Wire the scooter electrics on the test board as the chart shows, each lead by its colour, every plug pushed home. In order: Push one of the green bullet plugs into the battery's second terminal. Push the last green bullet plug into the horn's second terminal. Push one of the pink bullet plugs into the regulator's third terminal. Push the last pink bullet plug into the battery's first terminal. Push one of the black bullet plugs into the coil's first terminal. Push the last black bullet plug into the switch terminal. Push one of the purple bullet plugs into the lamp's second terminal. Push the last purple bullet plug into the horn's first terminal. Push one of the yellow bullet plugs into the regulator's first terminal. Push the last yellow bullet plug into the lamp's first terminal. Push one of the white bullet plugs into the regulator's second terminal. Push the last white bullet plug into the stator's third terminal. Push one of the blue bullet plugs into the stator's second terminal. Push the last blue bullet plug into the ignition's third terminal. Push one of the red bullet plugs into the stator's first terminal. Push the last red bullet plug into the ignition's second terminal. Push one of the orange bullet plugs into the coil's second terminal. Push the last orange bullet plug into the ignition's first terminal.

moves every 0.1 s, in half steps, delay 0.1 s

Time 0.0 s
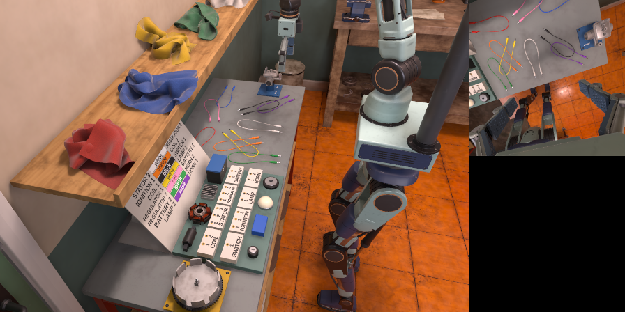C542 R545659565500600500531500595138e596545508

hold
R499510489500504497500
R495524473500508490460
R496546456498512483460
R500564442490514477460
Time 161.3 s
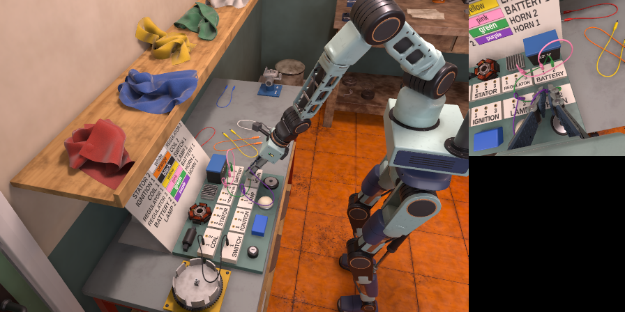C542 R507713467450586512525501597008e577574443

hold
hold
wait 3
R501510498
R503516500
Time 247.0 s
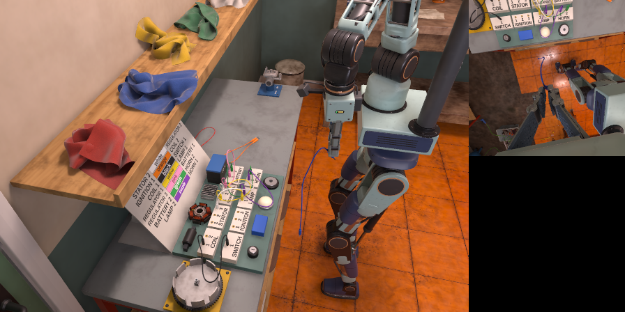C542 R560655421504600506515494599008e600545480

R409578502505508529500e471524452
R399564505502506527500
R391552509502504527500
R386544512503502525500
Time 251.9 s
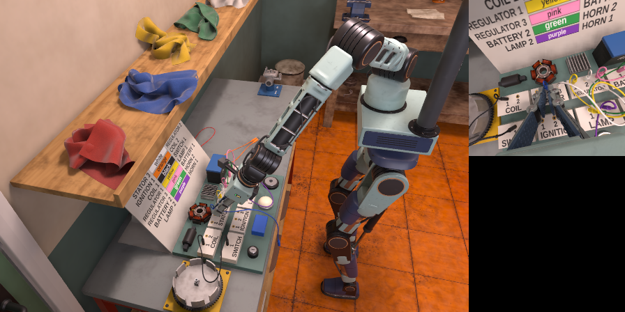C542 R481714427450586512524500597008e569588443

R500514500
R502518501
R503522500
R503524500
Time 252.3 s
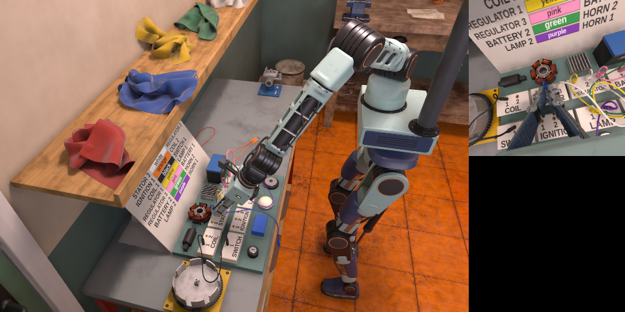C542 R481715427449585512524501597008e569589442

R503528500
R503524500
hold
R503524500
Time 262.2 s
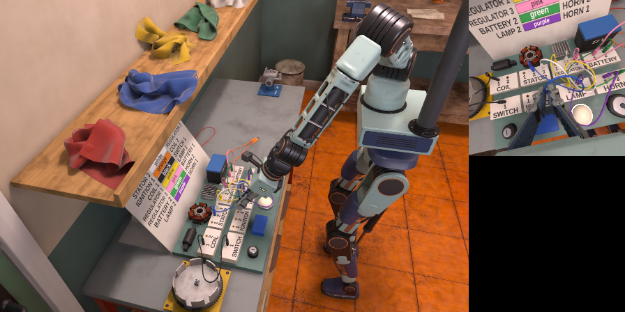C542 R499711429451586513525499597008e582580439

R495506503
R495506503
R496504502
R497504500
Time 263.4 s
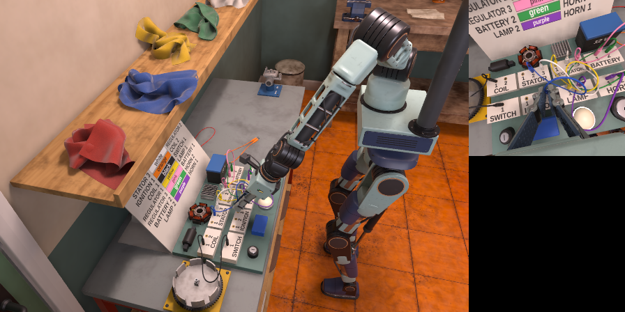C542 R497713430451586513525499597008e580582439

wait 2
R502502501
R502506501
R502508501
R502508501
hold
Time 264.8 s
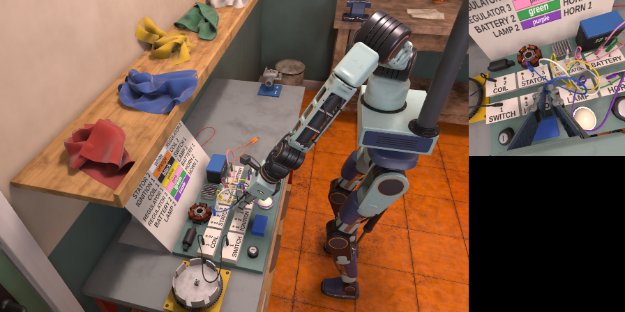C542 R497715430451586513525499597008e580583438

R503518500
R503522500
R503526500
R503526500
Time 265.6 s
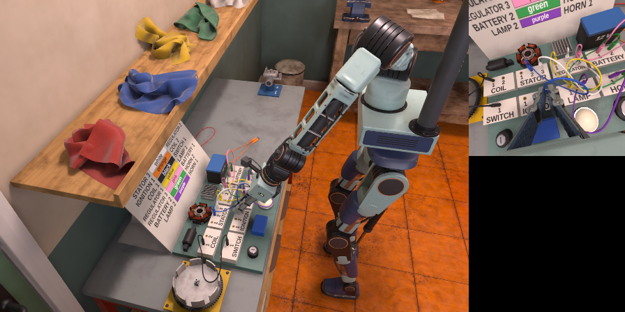C542 R497716430450586513525500597007e581585436

R503506500501498496514
R503504500
hold
hold
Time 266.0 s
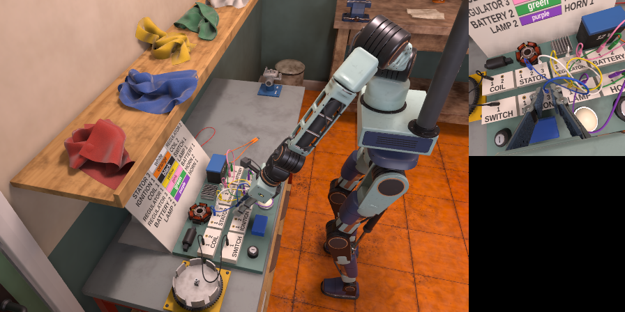C542 R498717430451586513524499597022e580584437

hold
hold
hold
hold
R504476498
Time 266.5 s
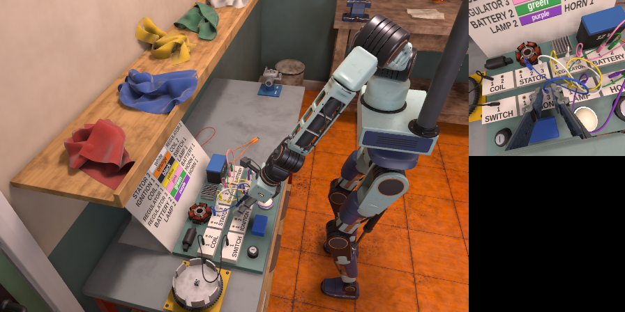C542 R498717430452587513524499597022e580584437

R510450497
R517426498500502500500
R521410499500504497500
R527396508499508492500
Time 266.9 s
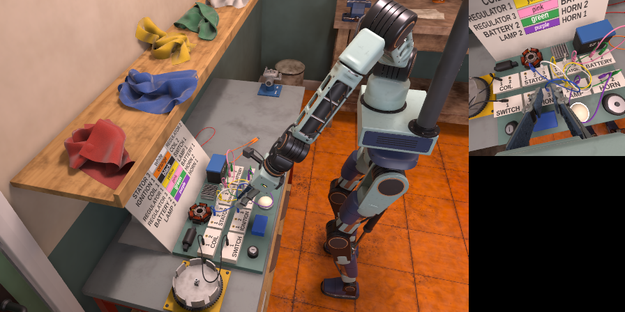C542 R501702430452587513525499597022e584572444

R533392523497516485509
R534416544493528477500
R529446561489538469518
R523474569484540465500
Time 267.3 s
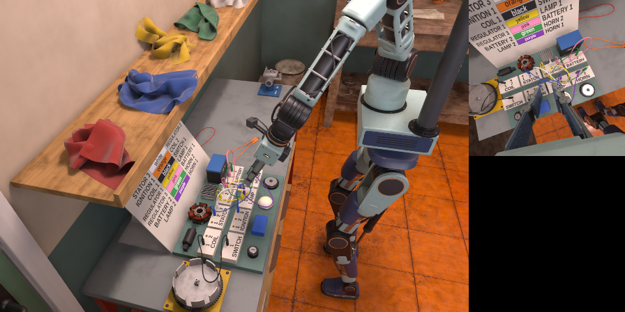C542 R508683438469594516543499590039e584558463

R520490572479540466500
R518502575473540469500
R513508574470540474500
R509512576466540478500
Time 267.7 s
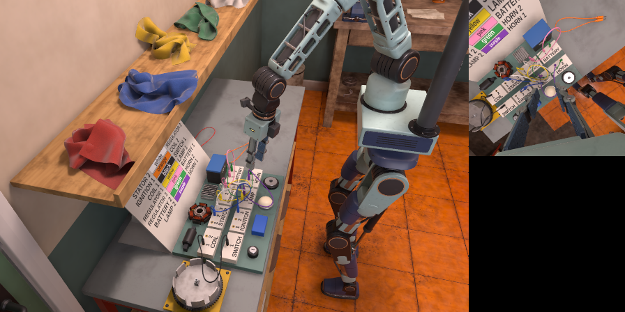C542 R511683454493600503567502574040e577555479

R506512573464540484500
R502514572464540487500
R497518572463540492500
R492520572462540493500
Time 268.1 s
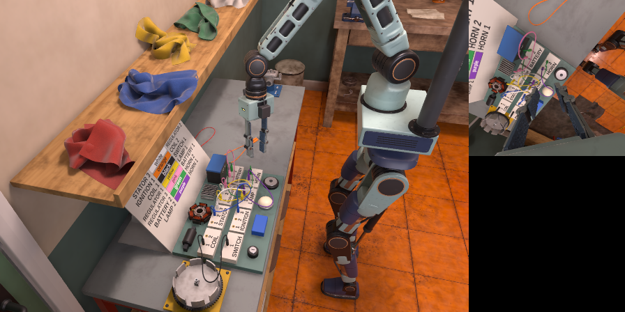C542 R512686470500597477586511549040e572555497

R486518573462540496500
R478520574464542497500
R472522575466542498500
R462524574466542498500
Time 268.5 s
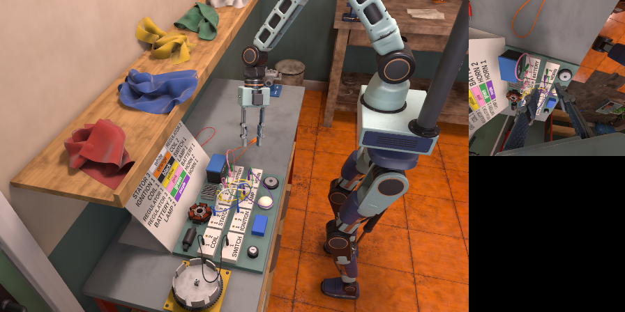C542 R507690486492588453597518516040e567560518

R454524575467544500500
R442526577468544498500
R431530578468544498500e479570595
R417534580467542497500
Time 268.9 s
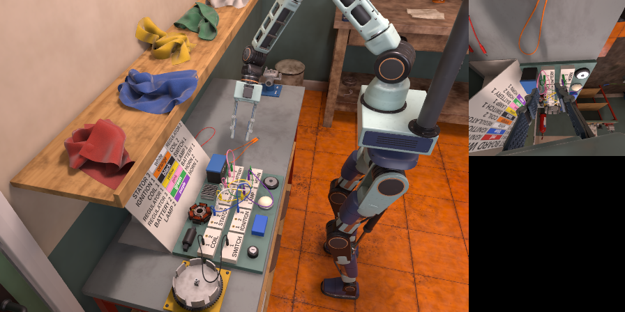C542 R495696502475575438597515480040e562572538

R407534577468540498500
R400540572470536499500
R401544565473532502500
R402554557475530503500
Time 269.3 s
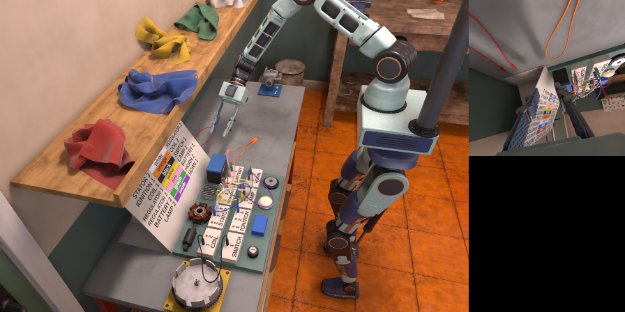C542 R474704518459560431588506453040e556594552

R406560548478526503500
R425564530485518503500
R447560512492512504500
R467548500496508502500
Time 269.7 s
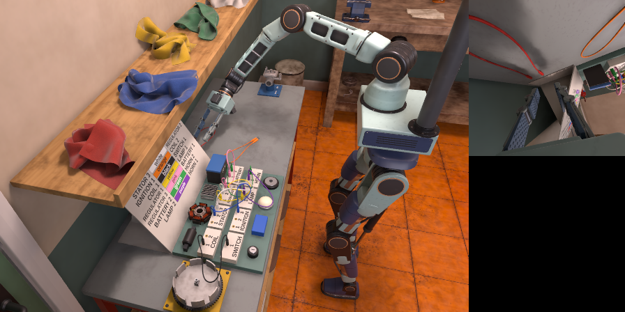C542 R458717526449550430581500441040e550617556

R482534494
R493518492
R498506496
hold
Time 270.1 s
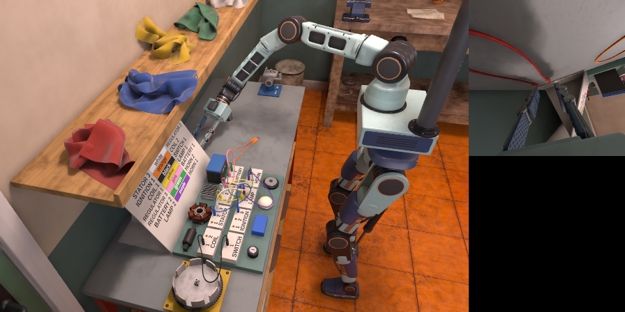C542 R455722525448550431580500440040e549623555

hold
R500500500
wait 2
R500502497500500500480
R498504496
R498508493
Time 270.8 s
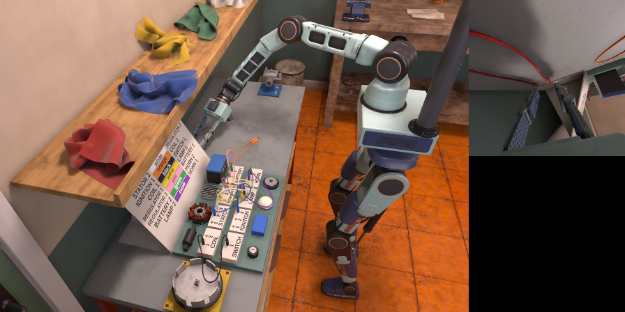C542 R455722525448550431580500440034e549623555

R498508493
R499508492500498500500
R499508492
R498508493
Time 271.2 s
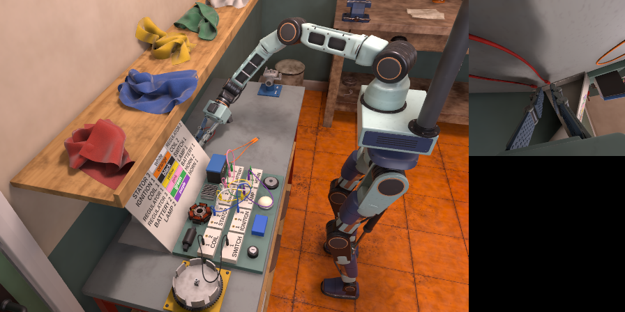C542 R455724523448550430580500440020e548625554

R498508493
R498508493
R497510495
R497508495
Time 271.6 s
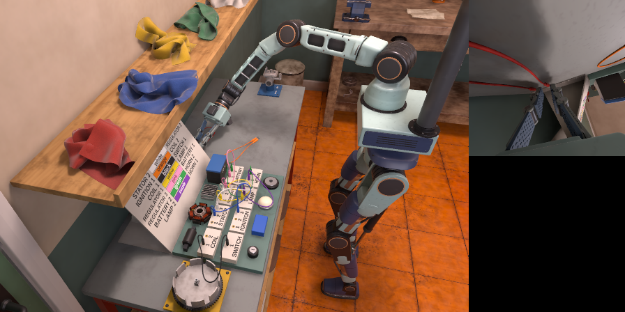C542 R455726522448550430580500441020e548626554

R498508493
R497508495
R497510495
R500500500
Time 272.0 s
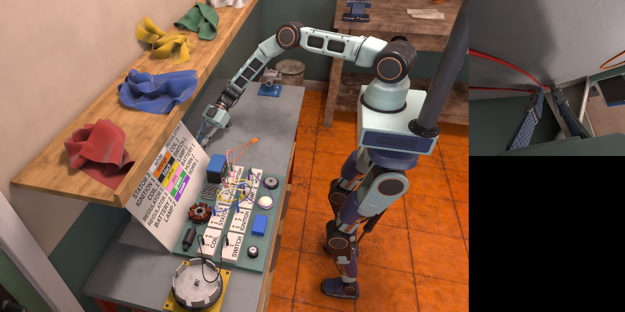C542 R454727520448550430580500441019e547628553

hold
hold
hold
hold
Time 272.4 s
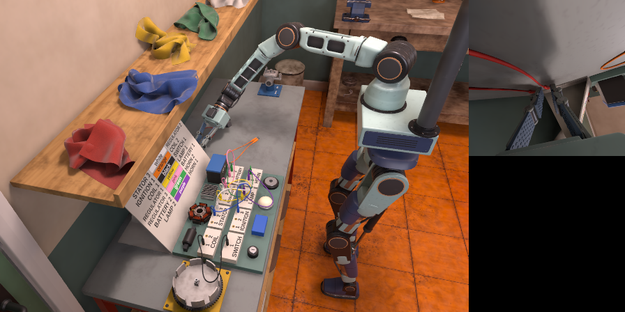C542 R454727520448550430580500441020e547627553

hold
R500502500500500500494
hold
R500504500500500500482
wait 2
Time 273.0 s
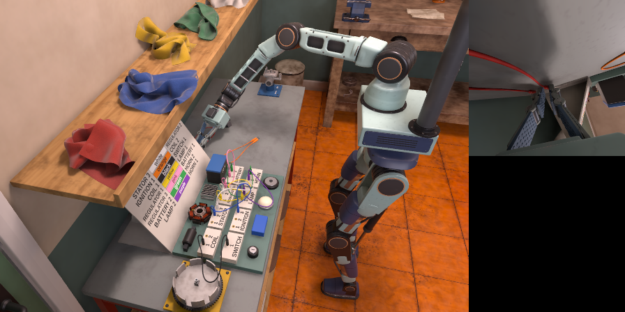C542 R454727520448550430580500440009e547628553

hold
hold
hold
R512482501
R524458501503500500500
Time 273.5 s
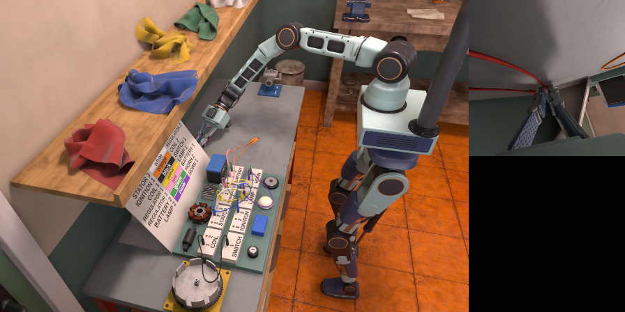C542 R454727520448550430580500440008e548626554

R540434498506500499500
R556426493507498501500
R573418488509496502500
R582412486510492500500
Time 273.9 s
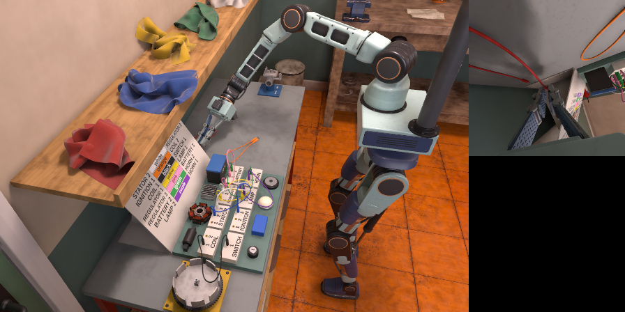C542 R464714520447553433580504440008e555604558

R586410481511490499500
R586410478511488499500
R584410480510484500500
R582406480510482500500
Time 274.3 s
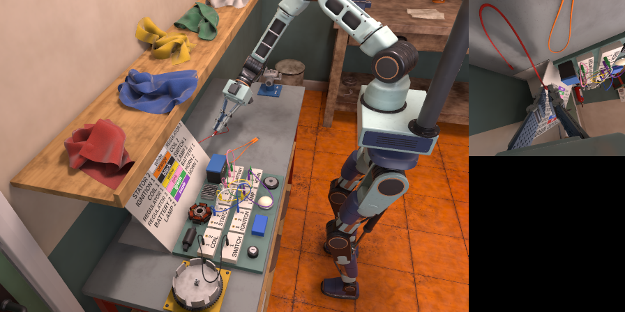C542 R483694516451558435583509445008e568578553

R576406478511478499500
R574400477510476497500
R569398477511472496500
R564394479509468495500
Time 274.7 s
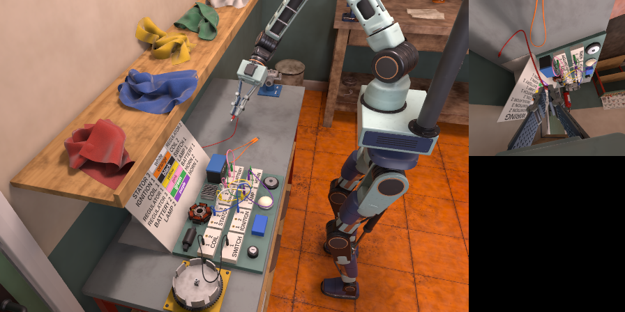C542 R499673512461564434590513459008e581558540

R557390479509464495500
R550388478511462493500
R544384476512456491500
R541386471513452490500
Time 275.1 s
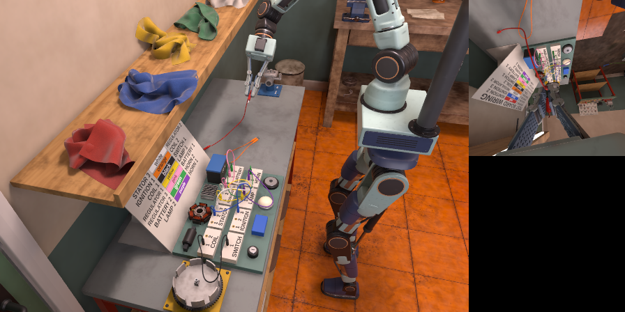C542 R511649507480571433598513485008e592548526

R537392466516450490500
R536398457519450489500
R534410448522450492500
R530422439524450496500
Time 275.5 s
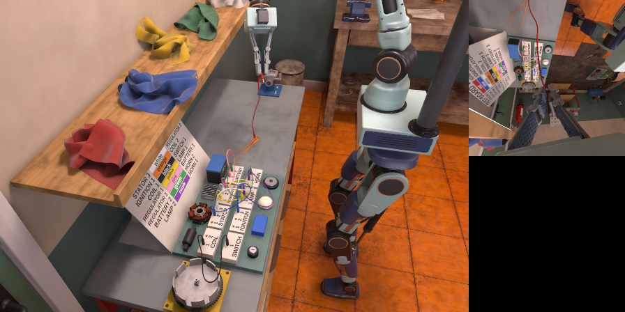C542 R520627499508580441598506521008e595545517

R529438431526452500500
R531450422528454504500
R532466413529456508500
R533478403529456512500
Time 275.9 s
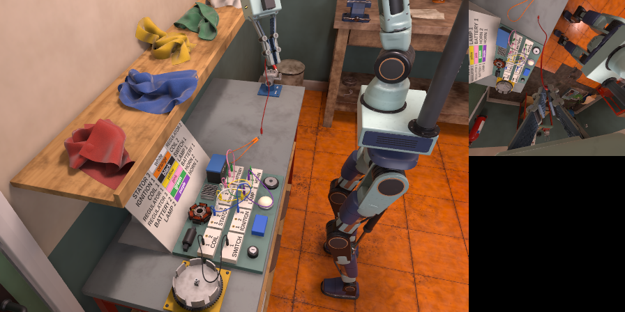C542 R526615484524590465584499554008e598543509

R533494396528458517500
R532504391526460523500
R535514388523462526500
R535522388521464529500
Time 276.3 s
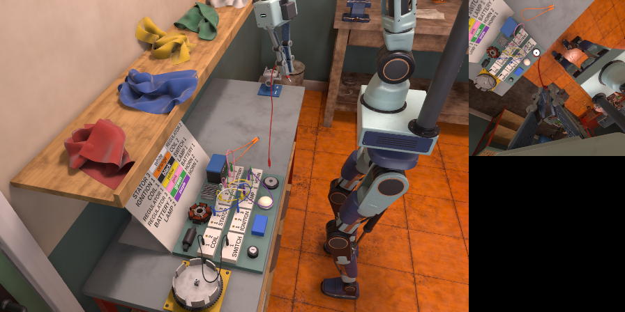C542 R534614461517598492564495577008e603542501

R532530388517468531500
R532534388512470530500
R534538389511470531500
R531542392508472532500
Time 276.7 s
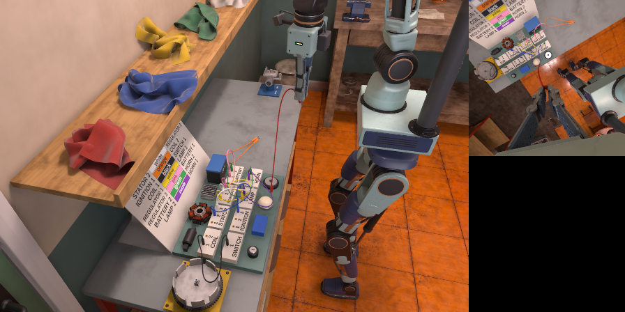C542 R541621437495600507544496590008e604542495

R527538407505476527500
R521530428501480521500
R514522450499486514500
R509516469500492510500
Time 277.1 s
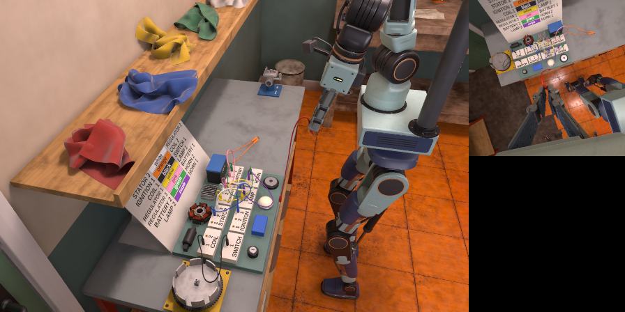C542 R547628418475597508529499596008e601543490

R504508485
hold
hold
hold
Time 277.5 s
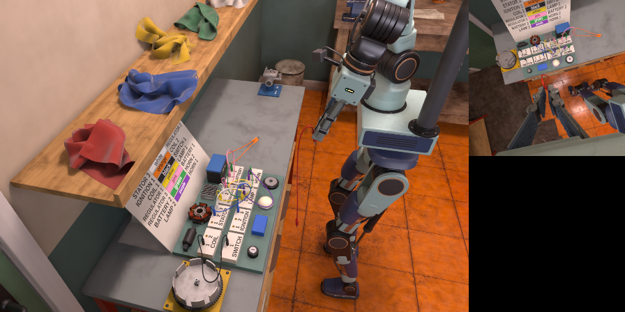C542 R548630415472596508526500596008e601543489

hold
hold
hold
hold
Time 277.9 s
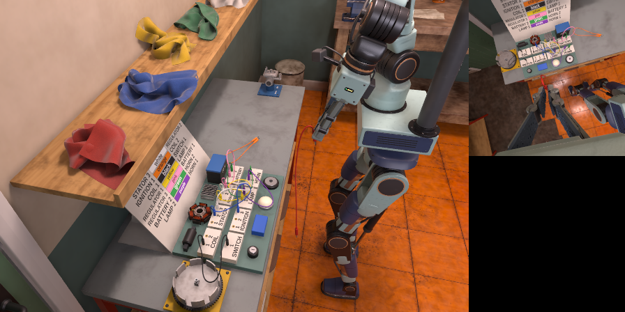C542 R548629415473596508527500596008e601543489

hold
hold
hold
hold
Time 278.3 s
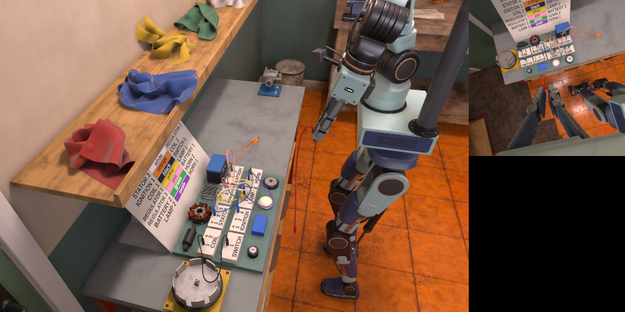C542 R548629415473596508527500596008e601543489

hold
hold
hold
hold
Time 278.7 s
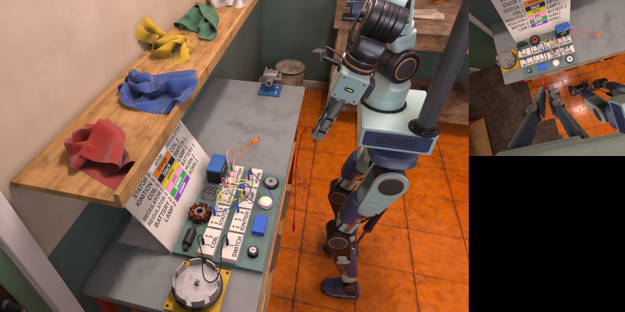C542 R548630415473596508527500596008e601543489

hold
hold
hold
hold
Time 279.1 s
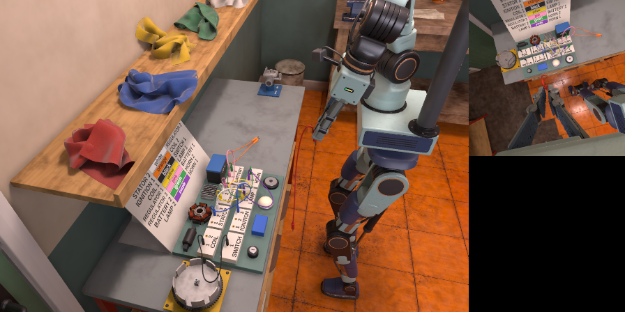C542 R548630415473596508527500596008e601543489

R500522497499504504500
R498546493501510508500
R493570489500514513500
R486586486500516516500e456520465
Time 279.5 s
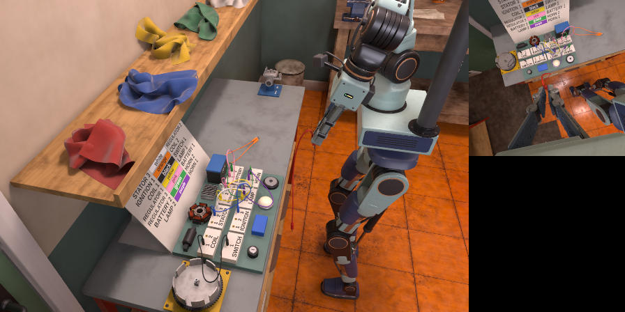C542 R548636414469595510531501595008e597545486

R477598487502516517500e445530454
R466606488504516518500
R451604492502512517500
R436598498503508515500
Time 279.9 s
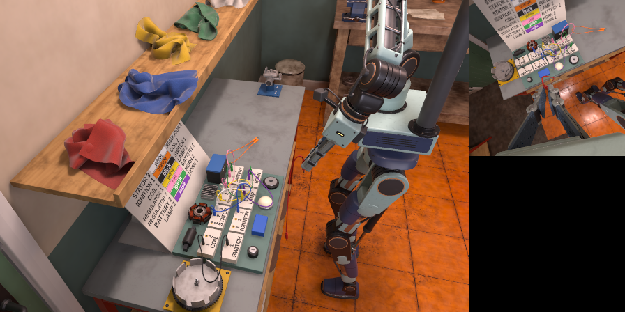C542 R542658411459590516543503590008e585553473

R419586503503504512500
R408574507503498510500
R400560511501492506500
R392550517502488504500e444540500
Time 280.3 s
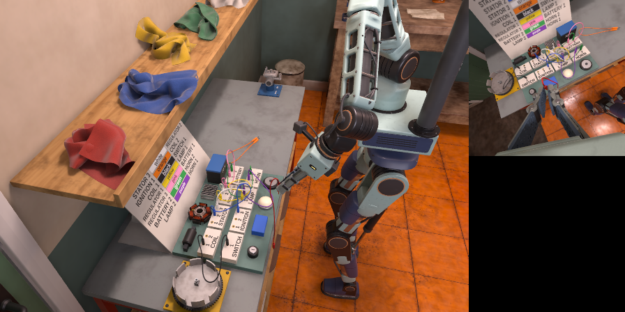C542 R524676412453586520544504590008e574563466

R388542519502486501500
R384538521503484500500
R384536521503482500500
R390540520501482498500
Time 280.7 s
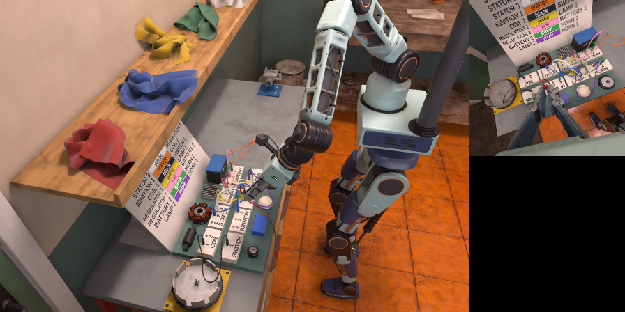C542 R500685415451586517535501594008e562573467

R400558521501484498500
R418574517502488501500e449564503
R449578510500492503500
R475570506
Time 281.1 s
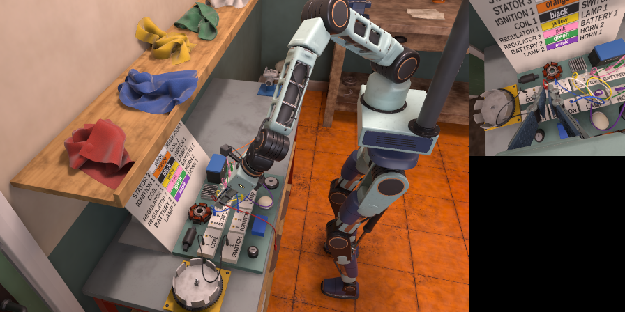C542 R481699419451586514525499597008e551585468

R493552502
R497534500500498500500
R499516502
hold
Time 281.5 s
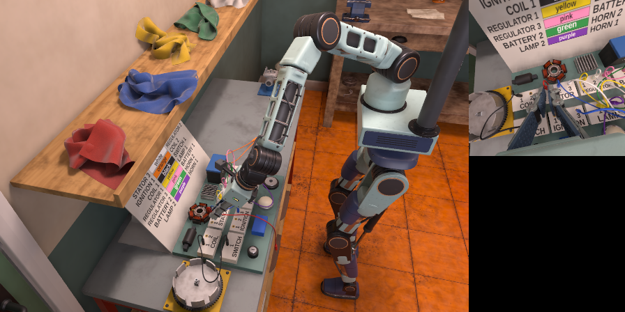C542 R480709419450586513524500597008e550590465

hold
hold
hold
R499504502496500502500
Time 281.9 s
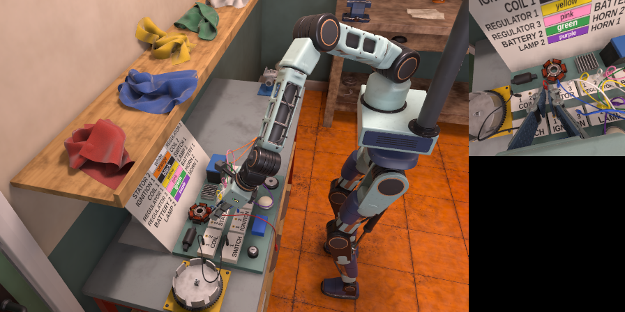C542 R480710419450586512524500597008e550590466

R499510502495500503500
R499510502
R498508499
R498510499
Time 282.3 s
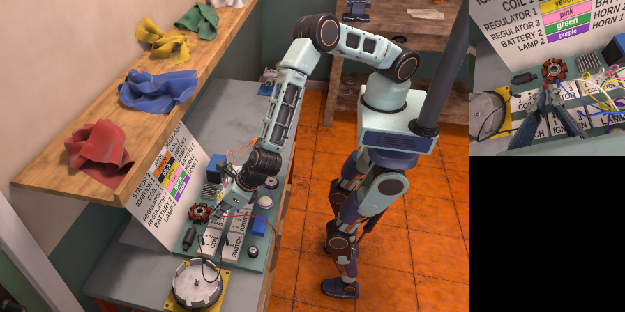C542 R479711419449585510524502597008e550591465

R500510500
R500510500
R500510500
hold
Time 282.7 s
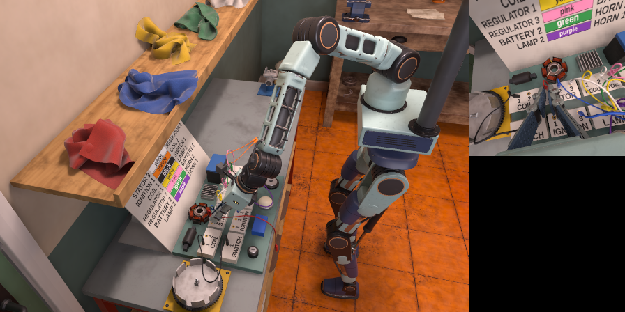C542 R479713420449585511524502597008e549592465

hold
R500506500
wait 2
R502510501
R502516501
R502518501
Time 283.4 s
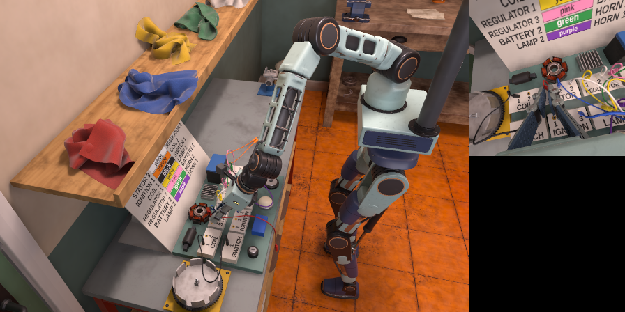C542 R479714420448585510524503597008e549592464

R502518501
R502520501
R503524500
R503528500
